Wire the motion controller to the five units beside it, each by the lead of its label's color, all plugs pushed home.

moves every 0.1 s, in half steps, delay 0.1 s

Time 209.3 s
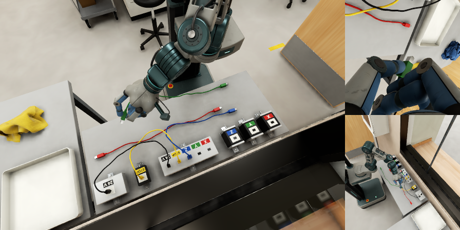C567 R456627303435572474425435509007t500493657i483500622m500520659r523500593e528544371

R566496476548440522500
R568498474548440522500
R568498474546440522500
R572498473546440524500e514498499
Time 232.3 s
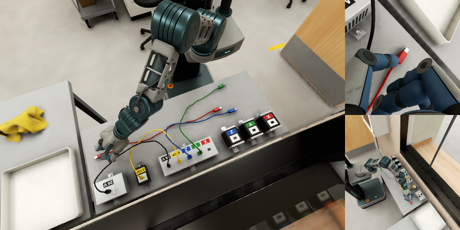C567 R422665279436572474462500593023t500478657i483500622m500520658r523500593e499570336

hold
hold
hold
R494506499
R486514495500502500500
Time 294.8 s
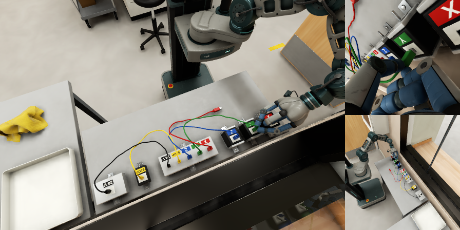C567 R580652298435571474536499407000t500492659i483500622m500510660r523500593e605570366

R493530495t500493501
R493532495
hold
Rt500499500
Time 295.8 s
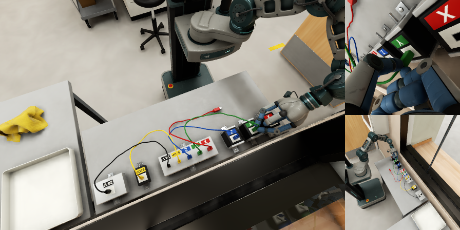C567 R581653298435572474537499407001t500488657i483500622m500508658r523500593e605571365

R491504495
R489502495
Rt500500499
Rt500501498
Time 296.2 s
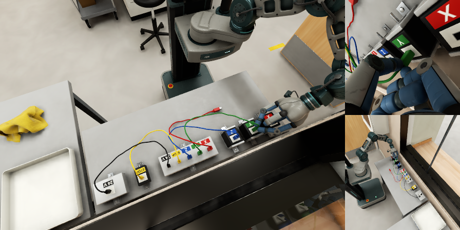C567 R581653298435572474537500407001t500488658i483500622m500508659r523500593e605571366

R491502495
Rt500503498
Rt500492499m500509501
R492502497t500488497
Rt500488497
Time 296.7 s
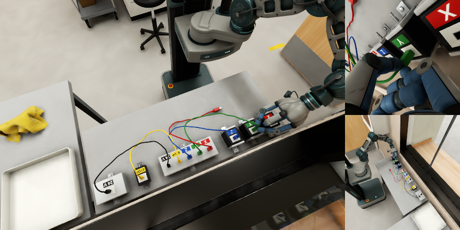C567 R580653298435572475537500407008t500484656i483500622m500511658r523500593e605571365

Rt500493500m500509500
Rt500500503m500506499
R502500500t500503503m500503499
hold
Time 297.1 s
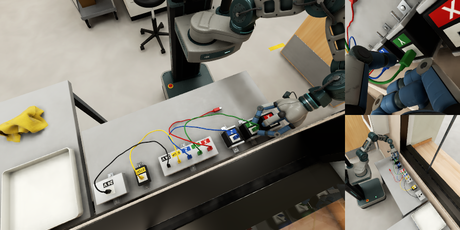C567 R579653298435572475536500407025t500475657i483500622m500520658r523500593e605571365

Rm500501499
Rm500501498
R498500498m500502498
Rm500504500
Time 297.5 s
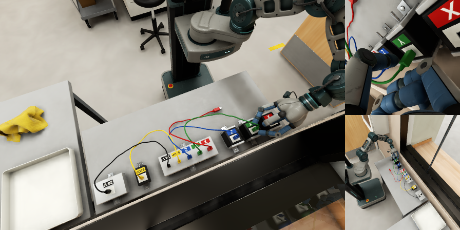C567 R580653298435572474537500407021t500478657i483500622m500518656r523500593e605571366

R500500498m500506502
Rm500509504
Rm500509505
R506498497502500498500
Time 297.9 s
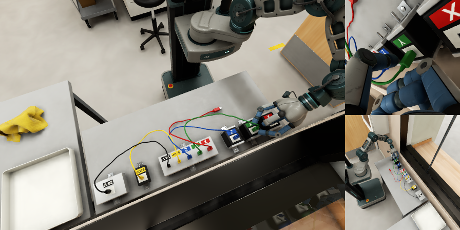C567 R579653298435572474537500407023t500478657i483500622m500519657r523500593e605570366

R510496497503500494500m500506503
R516492501505500487500m500501501
R517486506508502479500m500497499
R510474521513502471500m500494497
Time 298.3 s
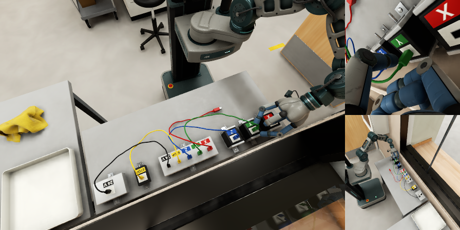C567 R582652298440577476537500407028t500478657i483500622m500525660r523500593e602567367

R499462534515500462500m500495497
R480448548516500458500m500498498
R461440558516502456500
R441440560518502454500
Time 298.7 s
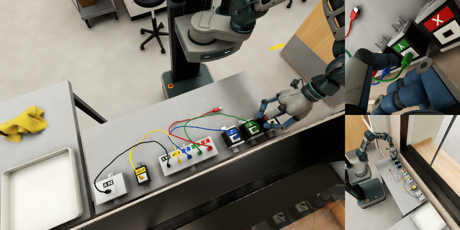C567 R581644306463591485537499407023t500478657i483500622m500520657r523500593e588553378

R429448559520500452500
R422462545521500446500
R419478532523502442500
R415496518526502437500
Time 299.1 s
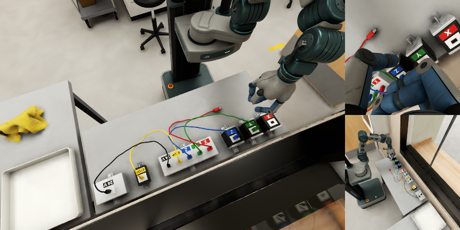C567 R570635316492600495536499407023t500478657i483500622m500520657r523500593e574546387

R414510508526500435500
R414526504526500435500
R416540506524502437500
R423558511521502446500
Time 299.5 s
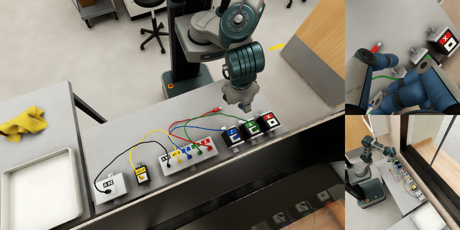C567 R552637320539591515535500406023t500478657i483500622m500520657r523500593e542551365

R431574514516502454500
R447586517511502467500
R459590516508500477500
R473578515505500487500
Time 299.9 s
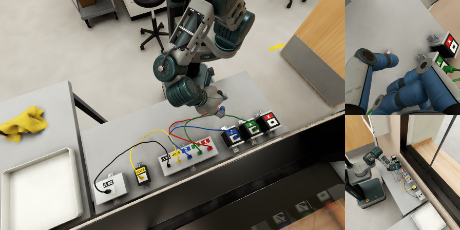C567 R540653323564573523534500406023t500478657i483500622m500520657r523500593e518564351

R481562510503500494500
R490540505502500498500
R496524500
R498510500
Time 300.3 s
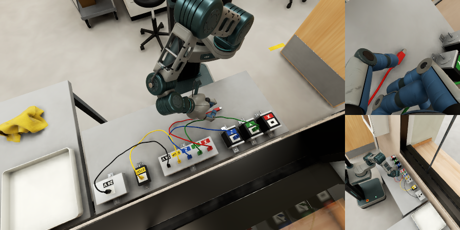C567 R537664324568569525534500406023t500478657i483500622m500520657r523500593e513571348

hold
hold
R508508501
R516516504500502500500
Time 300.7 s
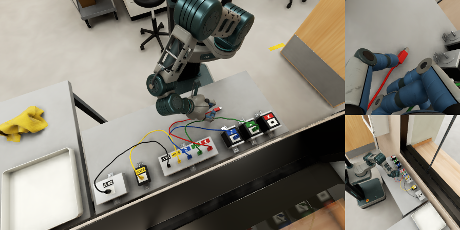C567 R536665325568569525534500406023t500478657i483500622m500520657r523500593e513571348

R523520508
R521522508
R521524506
R519524506
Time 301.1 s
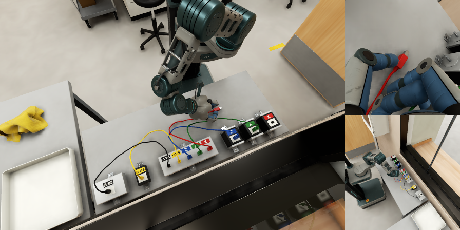C567 R541670326568569524534500406023t500478657i483500622m500520657r523500593e516573348

R514520505
R510516503
R504510502
hold
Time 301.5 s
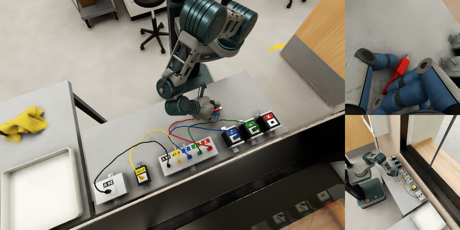C567 R544674327568569524534500406023t500478657i483500622m500520657r523500593e517574348

R500502500
hold
R500500500
hold
Rt500511500m500492500
Rt500519496m500485494
